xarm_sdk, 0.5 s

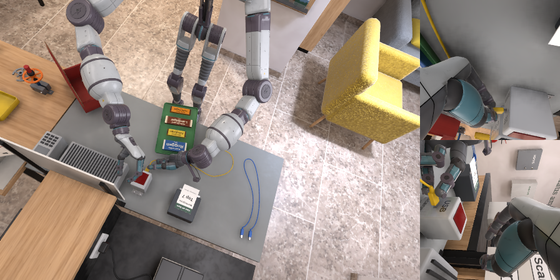R 921 42 958, 84 3 -55, 8 98 18, 31, tips 21 32 153, 30 84 154, 6 83 154. L 817 104 849, 57 -82 -7, 40 20 89, 0, tips 19 -42 155, 25 -65 155, 8 -56 79. Base. Camera 1127 294 1992, -44 1 -90, -35 92 18
right.set_servo_cartesian([921.0, 42.2, 957.8, 161.6, 54.9, 160.1])
right.set_gripper_position(225)
right.move_thumb(21.4, 31.8, 152.8)
right.move_index(30.2, 83.9, 154.4)
right.move_middle(6.1, 83.5, 154.4)
left.set_servo_cartesian([817.2, 104.2, 848.6, 94.6, 26.4, 36.7])
left.set_gripper_position(0)
left.move_thumb(19.2, -42.5, 154.6)
left.move_index(24.9, -65.0, 155.1)
left.move_middle(8.4, -56.0, 78.7)
base.move(0.0, 0.0, 0.0)

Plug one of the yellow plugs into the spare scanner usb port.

right.set_servo_cartesian([921.3, 41.9, 957.0, 161.6, 54.9, 160.1])
right.move_thumb(21.6, 31.7, 152.6)
left.set_servo_cartesian([829.0, 101.5, 847.0, 93.6, 27.3, 36.2])
left.set_gripper_position(3)
left.move_thumb(26.0, -88.3, 133.5)
left.move_index(33.5, -23.8, 132.5)
left.move_middle(8.5, -56.2, 78.4)
base.move(0.1, 0.0, 0.0)
